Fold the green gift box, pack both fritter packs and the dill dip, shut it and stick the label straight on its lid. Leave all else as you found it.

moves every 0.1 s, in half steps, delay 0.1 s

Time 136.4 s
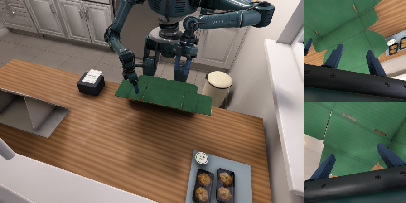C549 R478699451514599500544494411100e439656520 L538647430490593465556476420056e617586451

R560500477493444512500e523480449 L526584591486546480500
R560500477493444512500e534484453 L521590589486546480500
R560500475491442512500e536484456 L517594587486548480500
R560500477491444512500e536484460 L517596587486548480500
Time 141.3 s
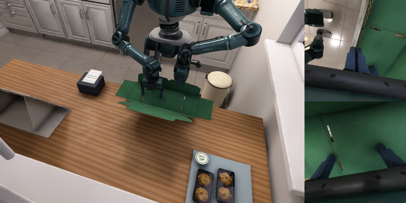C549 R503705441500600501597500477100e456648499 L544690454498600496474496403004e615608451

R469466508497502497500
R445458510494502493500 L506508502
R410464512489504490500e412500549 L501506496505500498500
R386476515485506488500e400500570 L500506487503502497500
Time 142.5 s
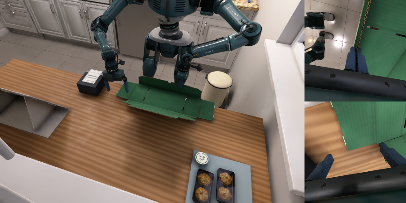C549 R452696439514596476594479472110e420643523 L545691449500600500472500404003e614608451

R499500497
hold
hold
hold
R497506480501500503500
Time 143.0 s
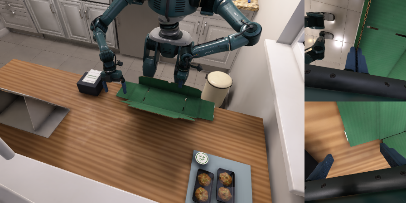C549 R450696438514596475594479472110e420642523 L545691449500600500472500404003e614608451

R491510454502500505500 L501506498
R486514429505500508500 L501504498
R485518413506500513500 L501502498
R499516416504502512500
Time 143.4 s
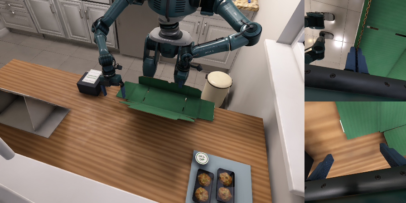C549 R449698429511597477594483472110e425641515 L545691449500600500472500404003e614608451

R515514435503502510500
R533508474 L503506499
R543502510
R538500542497500501500e484528537
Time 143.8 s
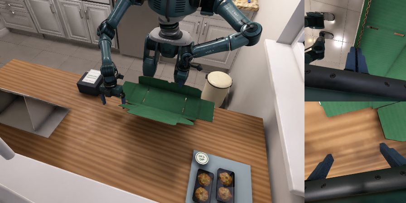C549 R452701417505598480595490470110e435638501 L545690449500600500472500404003e614607451

R532496559495500502500
R540502572497498503500
R548508573499496504500
R558512564501496509500
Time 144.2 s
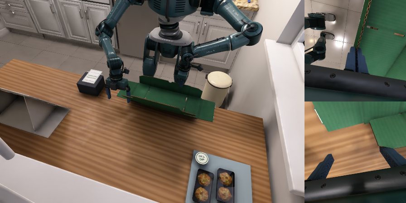C549 R457697426503597474594488468109e429642510 L546690449500600501471501404003e615607451

R566506546500496513500
R572502520498498516500
R570498500496498518500
R562500482496500516500e554510462
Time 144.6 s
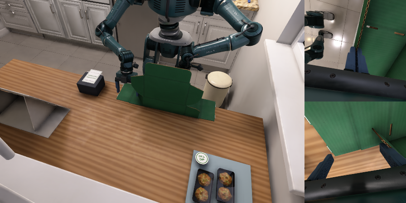C549 R470696435499596472595492470110e429646514 L545690449499600500474500403003e615607451

R552506468497500514500e555508461 L497506503501506498500
R542510462497500509500
R535516462496500505500e537492464
R523512461e523480466
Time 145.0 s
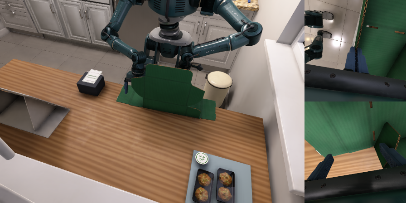C549 R481696430491595469596499471110e439647506 L545690448499600499475499403003e615608451

R512506466
R505504474
R504502484
R496496511
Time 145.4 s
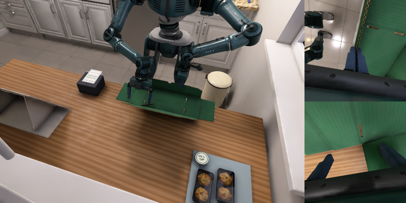C549 R484697423490594468596500470110e444644501 L545690448499600499474499404003e615607451

R486490539503500499500
R470490559
R459492564504500500500
R447496568505500498500
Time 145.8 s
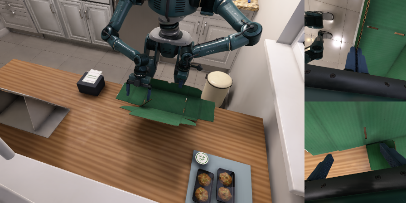C549 R481696430490594468596500471110e438644505 L545690448499600499473499404003e615607451

R440498570505500498500
R441500579510500497500e440496565
R445498591511500498500e445494569
R451498597514500497500
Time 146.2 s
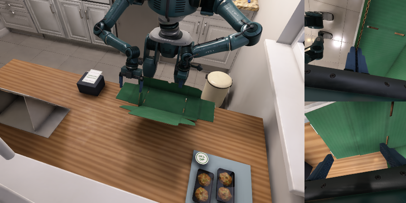C549 R470695445492596472596499471110e425644517 L545690449499600499473499404003e615607451

R461500601514500497500
R482502602512500496500
R506502600510500497500
R515502587507500498500
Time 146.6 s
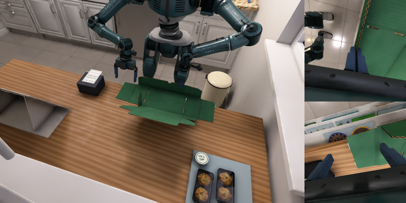C549 R462694466495598480596499471110e414640532 L545690449499600499473499404003e615607451

R516502561504500500500
R510502531504500500500
R505502510
hold
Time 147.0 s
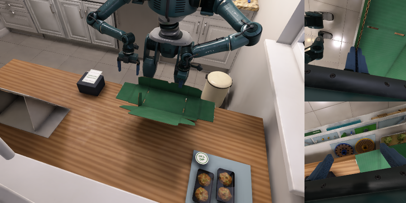C549 R465695480495599484596500471110e411639539 L545690449499600499473499404003e615607451

hold
R512502491
R526502482503498499500
R537502469505496498500
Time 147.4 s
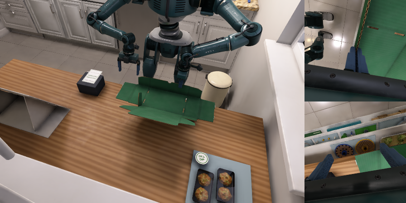C549 R466695480495599484596500471110e412640538 L545690449499600499473499404003e615607451

R539502457507496498500
R524502445507498498500e536518449
R506502436507500498500
R509502435507500498500
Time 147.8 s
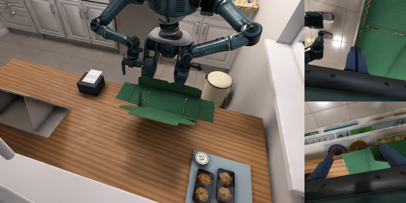C549 R473695471497599489596500473110e419644528 L545690449499600499473499404003e614607451

R522500435505500498500
R540500444505500498500
R552500457507500498500
R560500475507500498500
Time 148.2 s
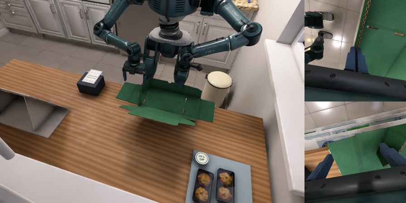C549 R477695458499600494596500473110e427645516 L545690449499600499473499404003e614607451

R559500490507500498500
R555500501505500498500e542514479
R549500507505500498500
R538500514
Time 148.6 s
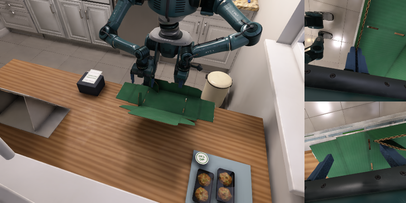C549 R490695455500600500596500473110e437647508 L545690449499600499473499404003e614607451

R524500515
R504500506497500501500
R484500496495500502500
R457500489490500503500
